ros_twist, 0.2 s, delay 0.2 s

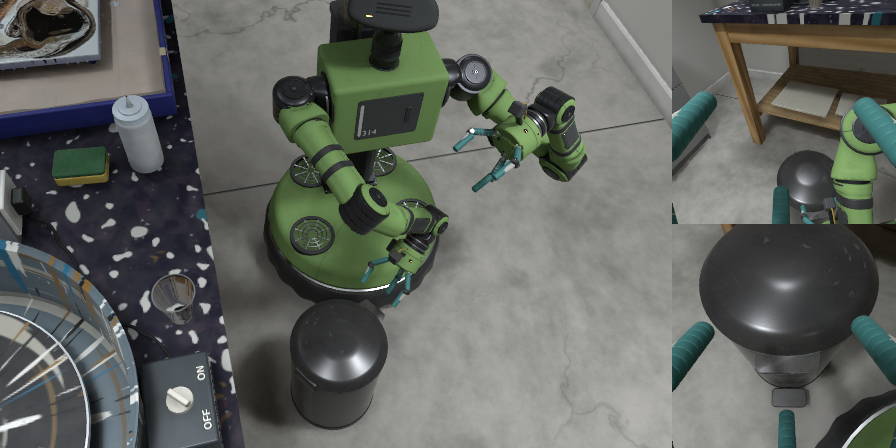R 411 -60 425, 46 -66 -60, -54 -74 40, 102. L 415 68 901, 43 -88 -18, -81 -47 36, 102. Camera 1041 -416 1825, -51 18 -84, 24 97 6

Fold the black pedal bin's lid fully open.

right_twist: {linear: {x: 0.027, y: -0.053, z: -0.070}, angular: {x: 0.00, y: 0.00, z: 0.00}}
right_gripper: {position: 0.102}
left_twist: {linear: {x: 0.000, y: -0.001, z: -0.001}, angular: {x: 0.00, y: 0.00, z: 0.00}}
left_gripper: {position: 0.102}
